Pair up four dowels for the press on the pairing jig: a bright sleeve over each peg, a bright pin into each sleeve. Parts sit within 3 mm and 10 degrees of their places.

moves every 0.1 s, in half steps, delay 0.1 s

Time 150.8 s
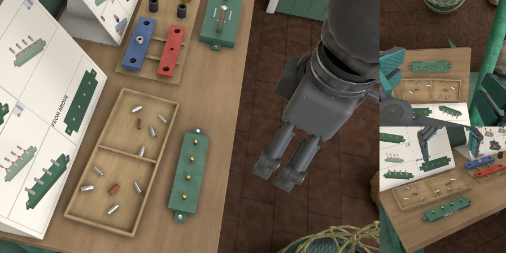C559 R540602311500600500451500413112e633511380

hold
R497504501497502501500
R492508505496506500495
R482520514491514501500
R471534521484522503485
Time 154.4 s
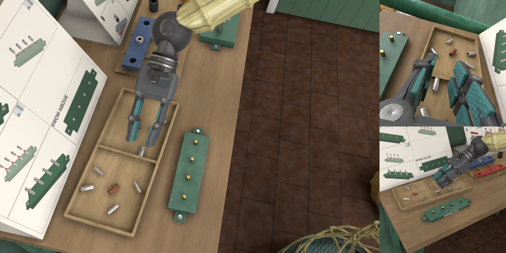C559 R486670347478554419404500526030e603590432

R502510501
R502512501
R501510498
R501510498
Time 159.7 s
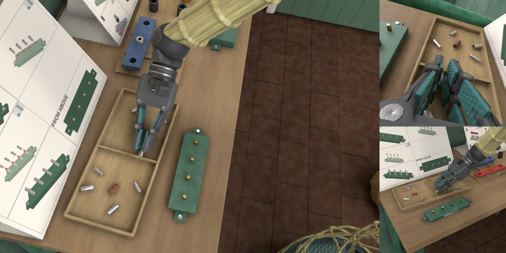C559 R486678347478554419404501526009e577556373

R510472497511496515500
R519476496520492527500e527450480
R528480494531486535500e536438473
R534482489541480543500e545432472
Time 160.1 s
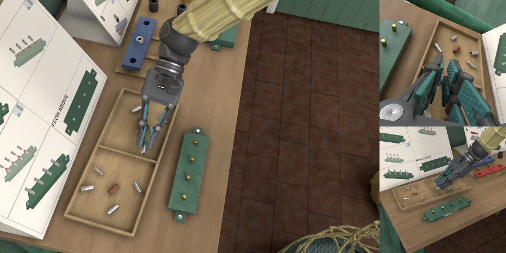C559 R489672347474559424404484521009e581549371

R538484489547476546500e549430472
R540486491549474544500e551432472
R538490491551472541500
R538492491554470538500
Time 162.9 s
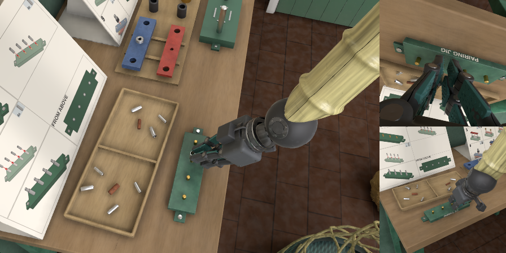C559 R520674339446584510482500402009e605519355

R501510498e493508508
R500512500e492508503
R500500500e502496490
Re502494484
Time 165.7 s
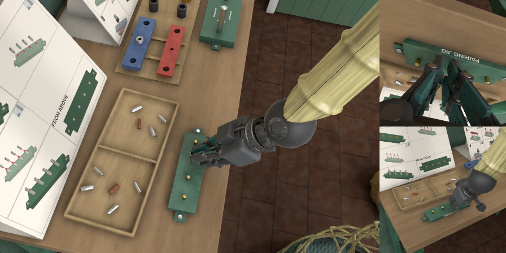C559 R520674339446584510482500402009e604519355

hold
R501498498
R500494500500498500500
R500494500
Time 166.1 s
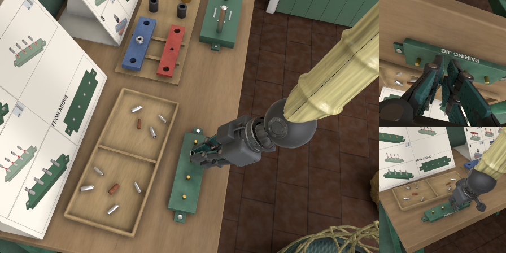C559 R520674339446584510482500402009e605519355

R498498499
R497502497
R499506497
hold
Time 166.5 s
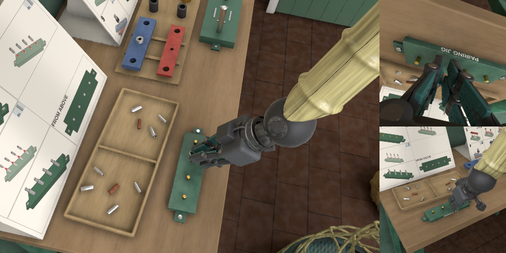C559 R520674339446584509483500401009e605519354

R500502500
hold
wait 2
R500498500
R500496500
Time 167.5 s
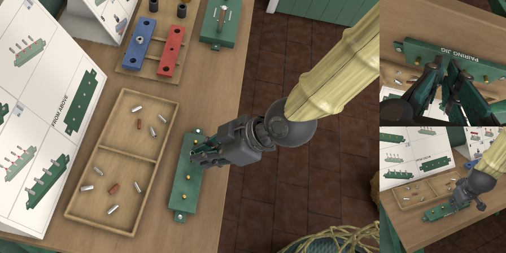C559 R520674339446584509483500401009e605519355

hold
hold
hold
hold
R500502500
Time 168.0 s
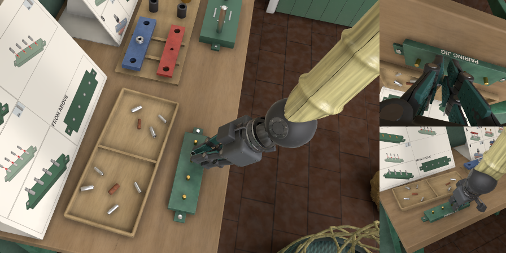C559 R521674339446584509483500401009e604520356

hold
R500502500
R500504500
R500506500
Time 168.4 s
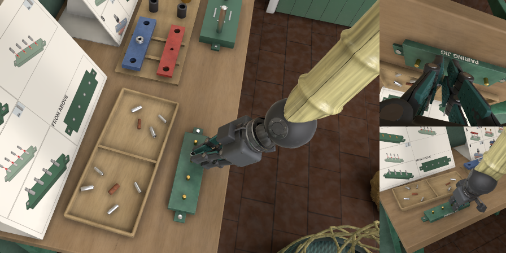C559 R521675339446584509483500401009e604520356

R500508500
R501510498
R501510498
hold
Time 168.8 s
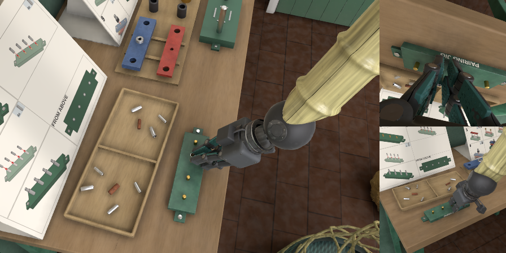C559 R521677339446584509483500401009e603521357

R500502500
hold
hold
R500500500501502498521
hold
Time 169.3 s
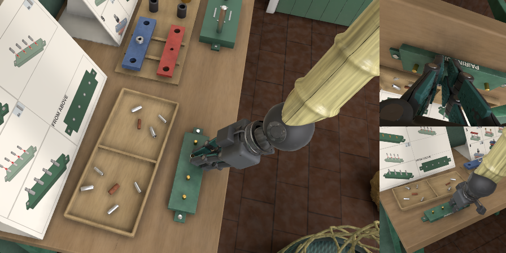C559 R521677339446584509483500401009e602522358

R501498498500500500500
R500500500
Re500500496
Re499494470
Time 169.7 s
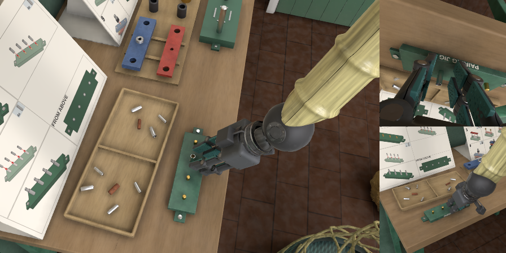C559 R521677339447584510482500402031e602522357

Re499492452
Re500492449
Re499494452
R500494500
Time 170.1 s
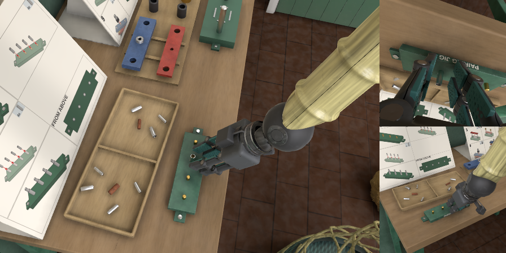C559 R521677339447584509482500402031e602520348

R500482500e513486471
R497476503494502498500e520484486
R488474508482506491500
R477478517467512485500
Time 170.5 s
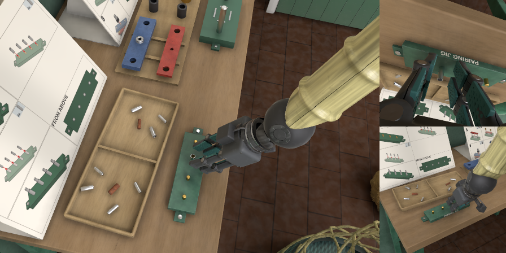C559 R520674339448585507481497402031e605517344

R470484523455516477500
R467488526449520470500e484514515
R462488528449522466500e467526507
R459490529449524459500e453538506
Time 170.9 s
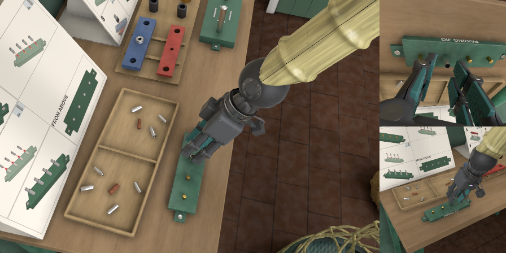C559 R515671343462591487468473409031e605518347

R459494529451524456500e441552514
R460496527454524453500e438564545
R462500526457522450500e439574571
R462502528460520446500
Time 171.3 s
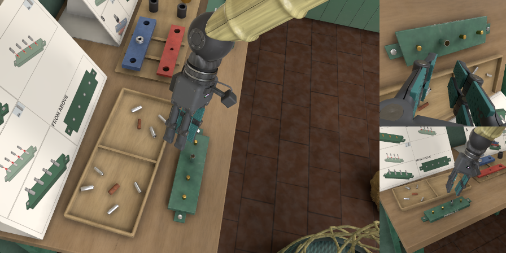C559 R506669350487590458441459431031e593529352

R461506530464520443500
R458508525466518442500
R461510524471516442500
R466512521476512446500
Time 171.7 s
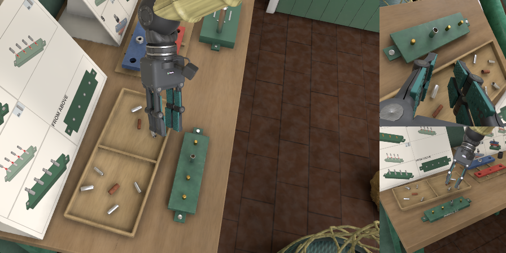C559 R496670357517573433415477453031e575556367

R473514515481508454500
R481514510487504467500
R489514507490504481500
R495512502495502492500
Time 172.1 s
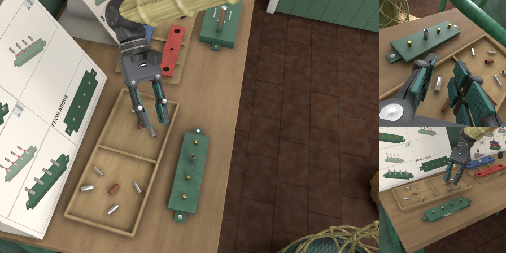C559 R491672360532557425409498459031e568572372

hold
hold
hold
hold
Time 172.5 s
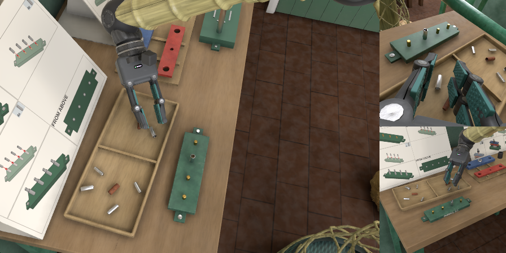C559 R490674360534554423408500460031e567576373

R498502499500500500485
R498504499
R499506497500502500500
R498508499
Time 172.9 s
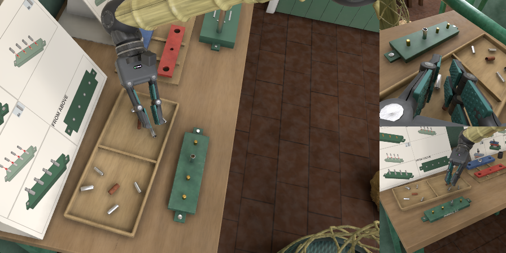C559 R490674360534554423408500460015e567577373

R500510500
R500512500
R500512500
R500510500
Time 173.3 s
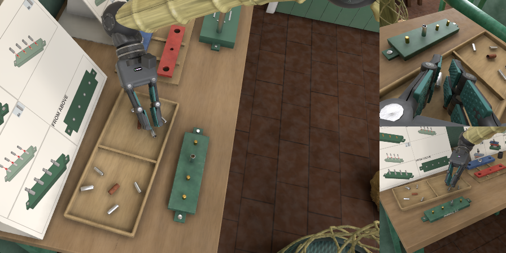C559 R490676360533554423408500461016e566578374

R501512498
R501512498
R500510500
R500500500
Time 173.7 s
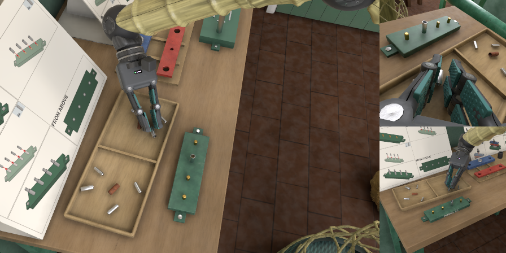C559 R490678360533554423408500461016e566579374

hold
hold
hold
hold
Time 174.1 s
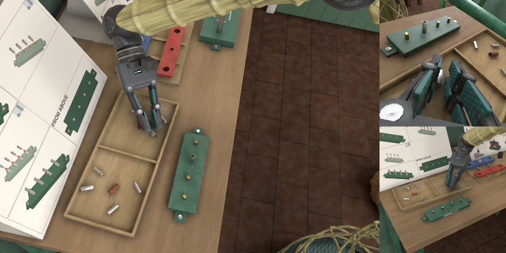C559 R490678360533554423408500461016e566579374

hold
R501500498500500500485
hold
hold
R500500500
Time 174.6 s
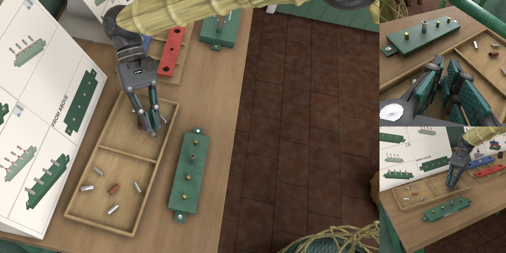C559 R490678360533554423408500461010e566579374

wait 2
R500496500
R500484500
R504472500502498505500
R515470495507496520500
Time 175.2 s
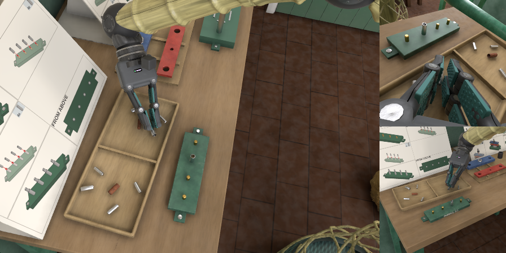C559 R490676360533555423408500461009e566578374

R524472492514494537500
R537474488522490555500
R544478487529486564500
R548482486535482567500e580364451
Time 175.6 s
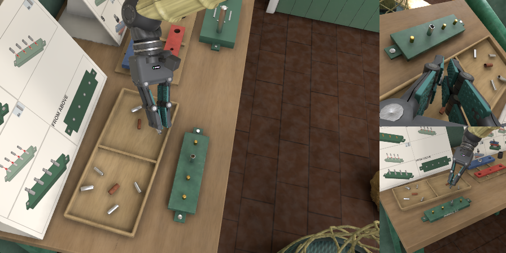C559 R496671358517571432415476454009e574558371

R548486486540480564500
R548490486545478562500
R548492486549474557500
R548494486553472552500
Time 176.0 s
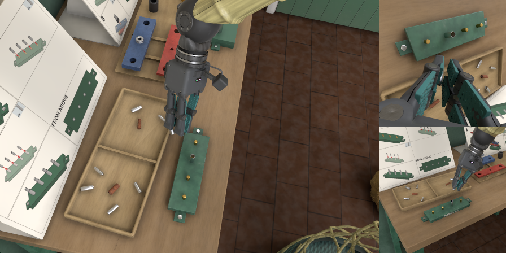C559 R506668355486589457441458431009e593532362

R547498484554474548500
R547502484558474544500
R544506487559476537500
R537508488553480531500
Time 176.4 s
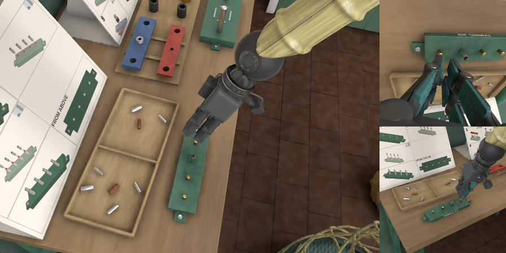C559 R517668352459591490470476407009e608517356

R527512491541484522500
R517514494527490513500
R508512497515496506500
hold
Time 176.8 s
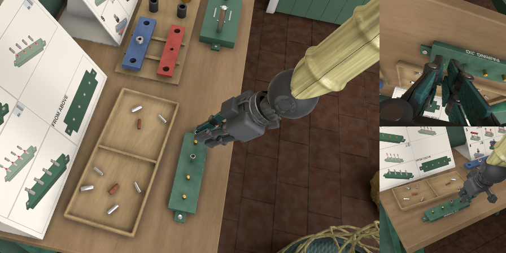C559 R522671350447584509483499402009e609515349

hold
hold
R500500500
hold
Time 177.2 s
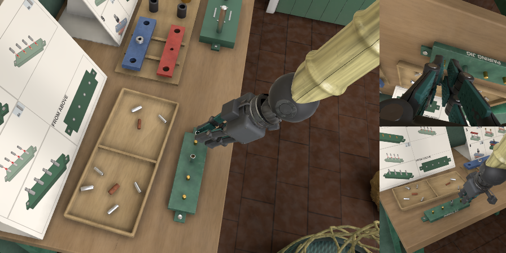C559 R522671350447584510482500402009e609515347

R500502500
hold
R500502500
hold
hold
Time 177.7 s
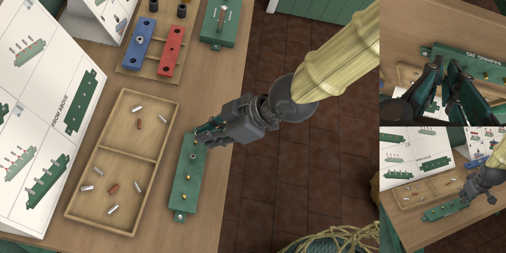C559 R522671350447584510482500402009e608515347

hold
R500502500
R500506500
R500510500
R501510498
R501510498
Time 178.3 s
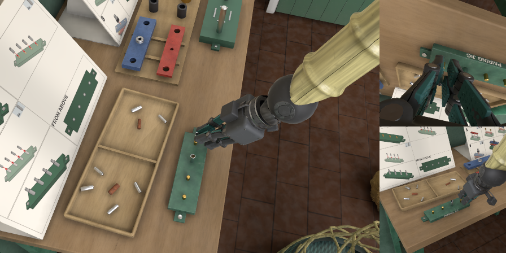C559 R522673350447584510482500402009e607516348

R500508500
R500508500
R500508500
R500510500
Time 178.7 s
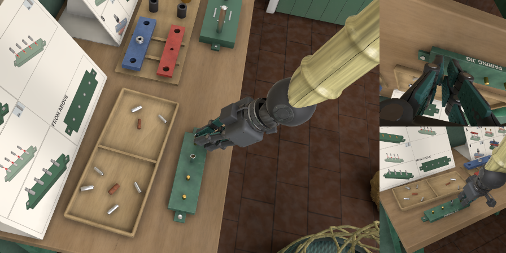C559 R522675350447584509482500402009e606517349

R500508500
R500508500
R500508500
R500506500
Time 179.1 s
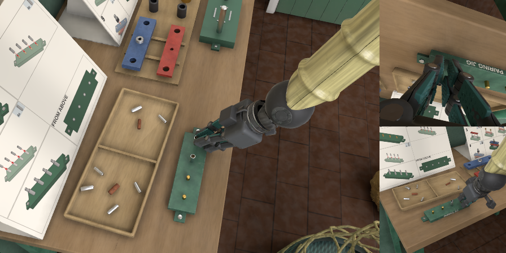C559 R522677350447584510482500402009e604519350

hold
hold
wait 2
R500500500500500500521
hold
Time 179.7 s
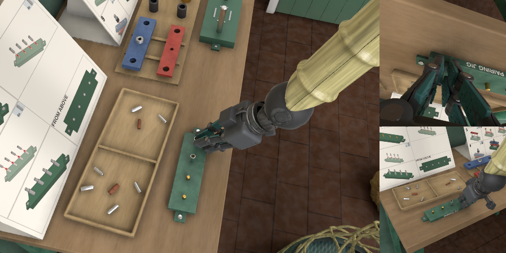C559 R522677350447584509482500402009e604519351

hold
R500500500
R500496500
R500486500
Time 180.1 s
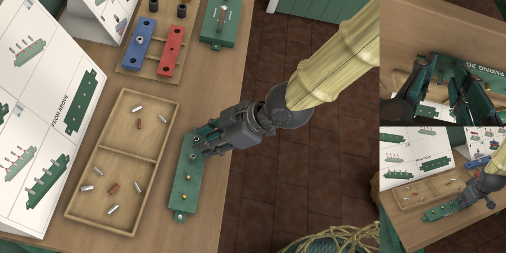C559 R523677350447584510482500402031e604519351

R495470496
R484456492
R468450483495506502500
R450454475483522506500
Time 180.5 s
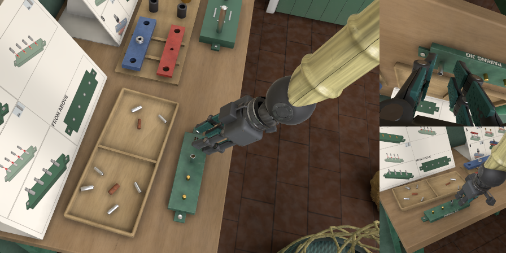C559 R521671349447584509482500402031e608516346

R438464472470536510500
R436476471461544513500
R440482473454548515500e487518574
R445488475452550514500e484524594
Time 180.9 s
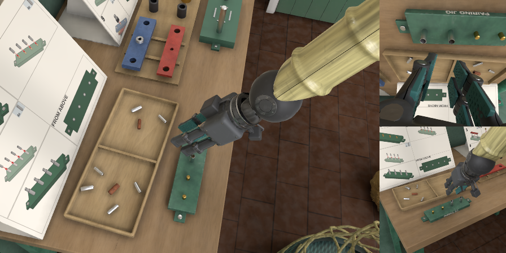C559 R509663343443582506460479411031e608515344

R448490478450552513500e481534606
R449494476448550512500e481546619
R449496476447550510500e479560629
R450498479447550510500e478574633
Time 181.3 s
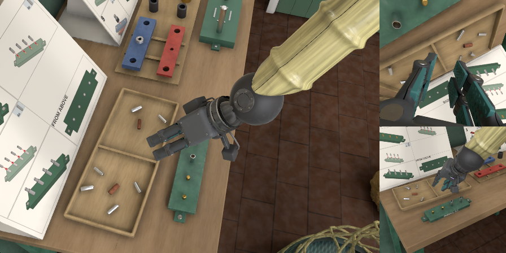C559 R497661338437577500435447446031e604522364

R452498480445548509500
R452500480443546508500
R452502480441546508500
R453506478440546505500
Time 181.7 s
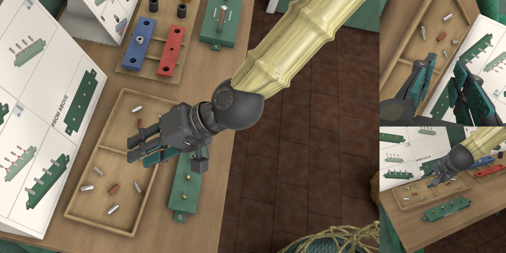C559 R486661333431572494428431498031e599539390

R452506480440544505500
R455508479440542505500
R456510481439542503500
R456512481437540502500
